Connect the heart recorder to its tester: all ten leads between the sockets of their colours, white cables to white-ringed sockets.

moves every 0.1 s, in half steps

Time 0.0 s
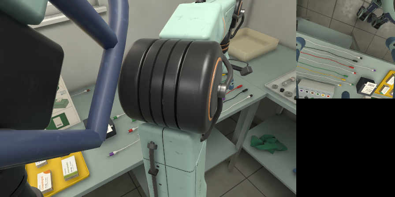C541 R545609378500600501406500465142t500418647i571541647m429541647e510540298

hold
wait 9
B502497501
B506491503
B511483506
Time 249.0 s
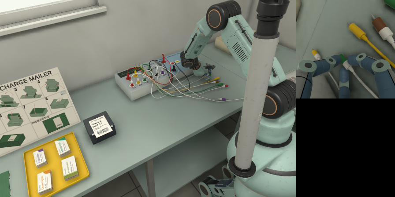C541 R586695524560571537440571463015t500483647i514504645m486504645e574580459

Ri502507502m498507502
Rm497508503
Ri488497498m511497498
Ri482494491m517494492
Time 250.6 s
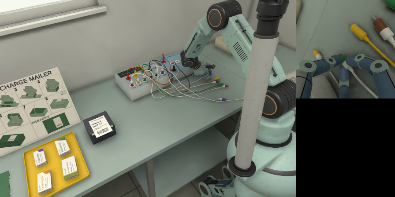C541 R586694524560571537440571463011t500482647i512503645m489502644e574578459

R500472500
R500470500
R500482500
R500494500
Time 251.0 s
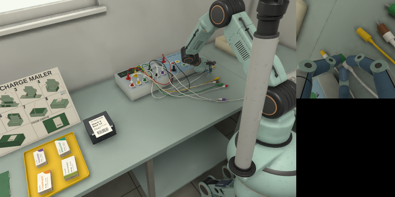C541 R586689524560571537440571463011t500482647i512503645m489502644e575575456

hold
hold
R494484503493502515500
R489466507489506529500
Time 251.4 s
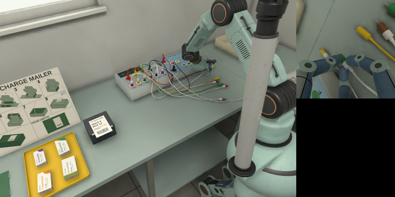C541 R584686525555576534434565461011t500482647i512503645m489502644e577573456

R487452511483508540500
R483446514480508548500
R477442516480508552500
R475444518478508552500
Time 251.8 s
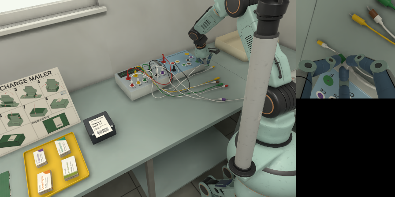C541 R580676527531593521417537459011t500482647i512503645m489502644e587564451

R474450520478508552500
R470456521479508554500
R468462523479508554500
R464470523478508552500
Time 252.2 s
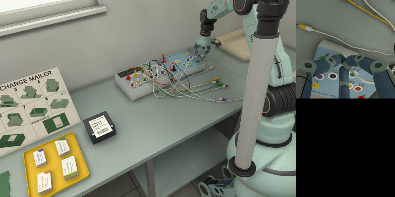C541 R573666531494600505408497462011t500482647i512503645m489502644e595563453

R458478526478508552500
R452488530479508554500
R449498533479510554500
R448508531479510554500
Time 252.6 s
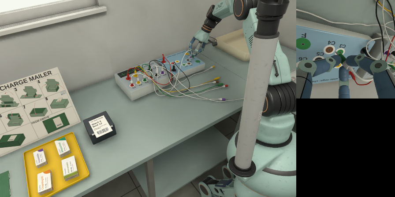C541 R560663538453588490417452473011t500482647i512503645m489502644e599572463

R450524528478508552500
R456538524480506546500
R471544515489504529500
R486540505495502514500
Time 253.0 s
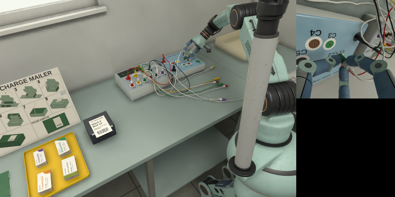C541 R551669542431570484432429482011t500482647i512503645m489502644e602587474

R496524500
hold
hold
hold
R500510498498502500500
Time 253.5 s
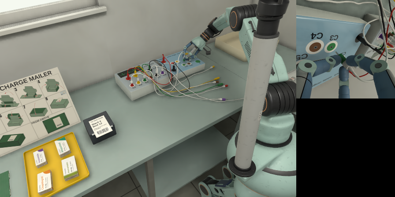C541 R551671542430569483433428482011t500482647i512503645m489502644e602589475

R502518500
R502518500498500498500
R500514500
R498512498
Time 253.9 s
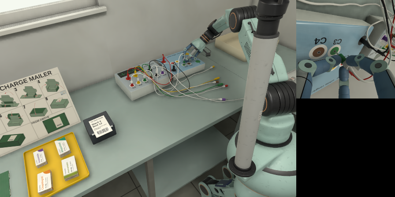C541 R551674542430570483432428484011t500482647i512503645m489502644e602591476

R500510500
hold
hold
hold
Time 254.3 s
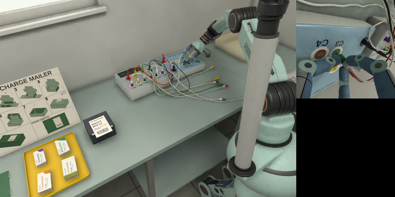C541 R551676542430570483432428484011t500482647i512503645m489503644e602591476

R500506500
R500510500
R502512500
R502512500
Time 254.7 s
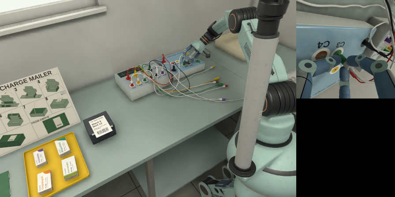C541 R552677542430570483432428484011t500482647i512504645m489504644e602592477

R500510500
hold
hold
hold
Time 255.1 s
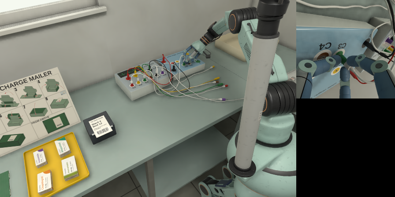C541 R552678542430570483432428484011t500482647i512504645m490505645e602592477

R500502498i493499497m507498497
R500500498500500496500i499500500m500499500
R496496498502500482500t500498500i502501500m498501500
R494490499507500465500t500497500i503502500m497502500
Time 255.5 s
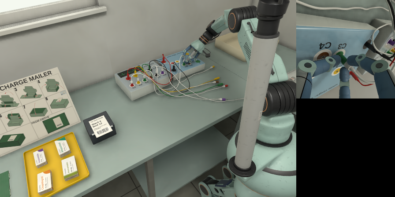C541 R552678542434573483428432483013t500482647i513504645m488505645e601591476

R492484499510500457500t500497500
R492482499510500457500
R494484499510500457500
R494486499510500457500i501501500m499501500
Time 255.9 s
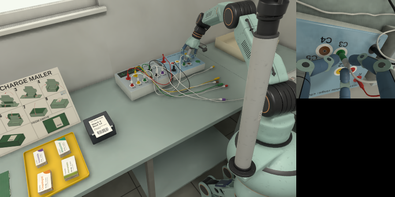C541 R551674542464593491410463479019t500479647i515506645m486507645e593583470

R494486501510500457500i502503501m498502501
R494488501510500459500m497503501
R496492500506500473500i502503501
R498496500m498502501
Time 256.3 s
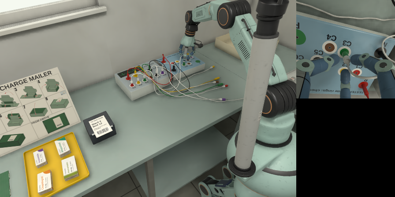C541 R550672542487599496404486477023t500479647i517509646m483509646e586581467

hold
Ri501501501
Rt500505500i497499501m504498500
R498498498500498500500
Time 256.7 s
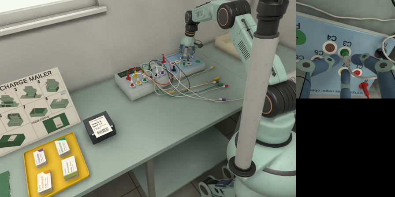C541 R551672542487599496404486477021t500481647i517509647m484509647e586581467

R496498498t500505500i496498500m504498500
Rt500505500i495497500m504498500
Rt500505500i495497500m504498500
Rt500505500i495497500m504498500
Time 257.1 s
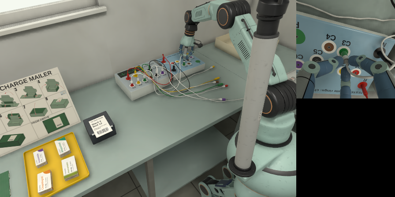C541 R550672541487599496404486477010t500488647i511507647m488507647e586581466

Rt500505500i495497500m504498500
R500506500t500505500i495497500m504498500
R500512500t500505500i495497500m504497500
R500516500t500505500i499499499m501500500
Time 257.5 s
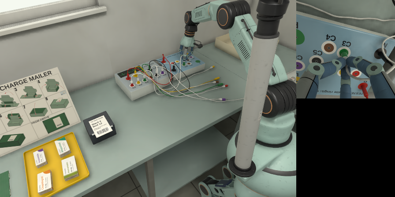C541 R550673542487599496404486476002t500493647i508505648m491505648e586582467

R500518500t500504498i494497497m505497498
R500522500500500500500t500507496i489494494m510494494
R500526500t500509495i485491492m514491492
R498528500
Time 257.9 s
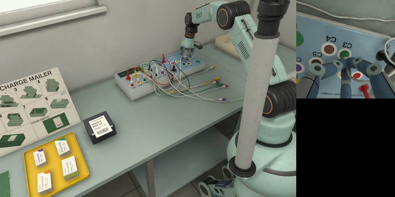C541 R550675541486599497404486476000t500495646i506505647m491506647e586582467

R498528500t500508496
R498530500
hold
hold
R498522500t500506497i489493494m511493494
